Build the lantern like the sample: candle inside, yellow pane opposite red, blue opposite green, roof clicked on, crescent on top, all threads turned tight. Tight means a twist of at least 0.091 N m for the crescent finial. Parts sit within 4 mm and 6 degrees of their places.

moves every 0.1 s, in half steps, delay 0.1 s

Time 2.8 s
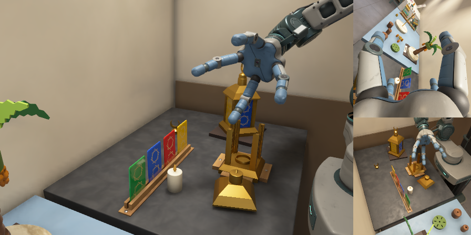C521 R531536388439531427421487560160t500407658i593500658m500593658r407500658e618482420

hold
B495500500
B482500500
B466500501
B455500501
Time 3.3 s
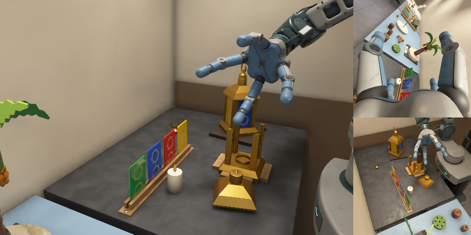C521 R533536387440531427421487560160t500407658i593500658m500593658r407500658e621482419

B452500501
B456500501
B467500501
B483500500
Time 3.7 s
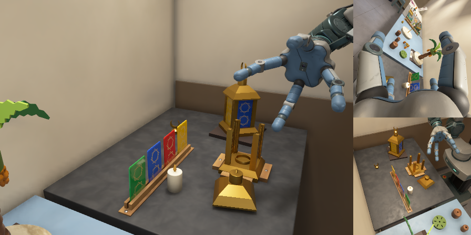C521 R554536377440531427421487560160t500407658i593500658m500593658r407500658e639482410

hold
hold
hold
hold
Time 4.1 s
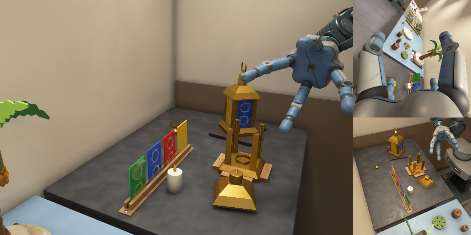C521 R555536376440531427421487560160t500407658i593500658m500593658r407500658e643482408

hold
Rt500502500i497500500m500497500r503500500
Rt500512501i499500499m500496500r504500500
Rt500514502i498500499m500494501r523500506
Rt500516501i496500500m500492501r523500506
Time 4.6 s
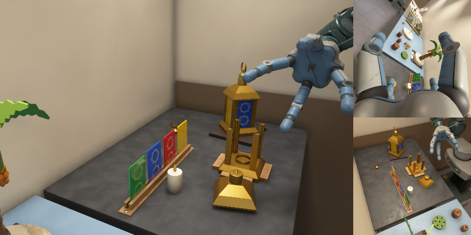C521 R555536376440531427421487560160t500411658i591500658m500591658r409500658e643482408

Rt500517500i494500501m500491502r523500505
Rt500516498i493500501m500491501r524500502
Ri493500500m500492500r524500500
Ri493500500m500493500r524500499
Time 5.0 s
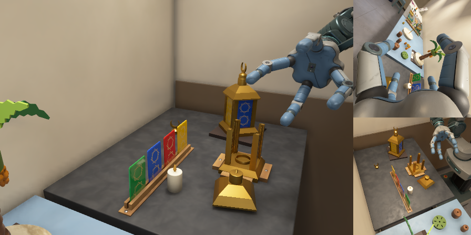C521 R555536376440531427421487560128t500434659i586500658m500581659r437500664e643482408

Ri493500500m500493500r523500497
Ri492500500m500492500r523500496
Ri492500500m500492499r522500494
Ri494500500m500493499r522500493
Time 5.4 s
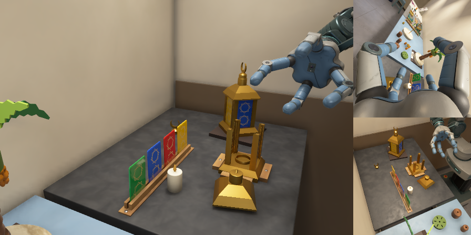C521 R555536376440531427421487560115t500438657i577500658m500572659r466500662e643482408

Rm500493499r521500491
R490508503502504494500m500495499r520500490
R473524509507512486500r519500488
R458534515510518478500i499500500r518500487
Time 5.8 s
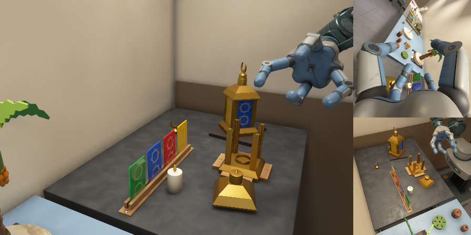C521 R555537377439532427421488560107t500438657i571500658m500563658r492500652e643482408

R455538518512522474500r514500488
R454540519512524474500r509500491
R453540517512524474500
R451540518512522474500
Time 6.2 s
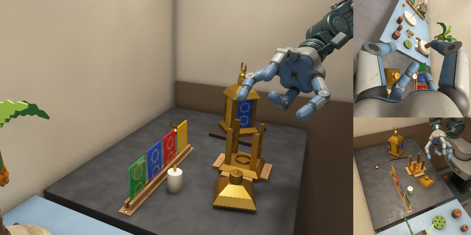C521 R547544380437546438428495569105t500438657i571500658m500562658r509500639e642482406

R451540518513522475500
R453540517513522475500r501500499
R453540517512524474500
R453542517512522474500
